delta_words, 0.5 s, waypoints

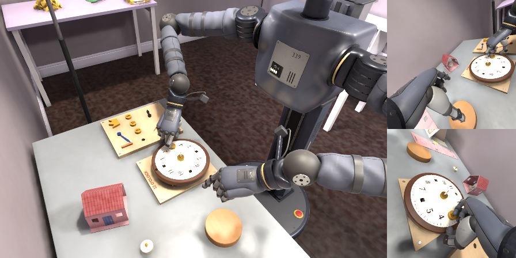R -65 690 671, -1 100 -1, -34 -1 -94, 17, tips 17 24 106, 17 68 105, 7 43 74, -10 41 65, -22 40 58. L 93 570 391, -15 96 23, 99 16 -3, 65, tips 15 7 124, 15 -102 125, 6 -44 74, -10 -40 66, -22 -39 59. Base. Camera 726, 1 68 74, 100 -1 0

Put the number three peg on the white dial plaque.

R right 1 down 13 away 2 tipaway 1 open 2t500500501i498503506m500501499r500499500l501500501 L left 1 down 1 tipaway 0 open 1t500500500i500500500m500500500r500500500l500500500 B500500500
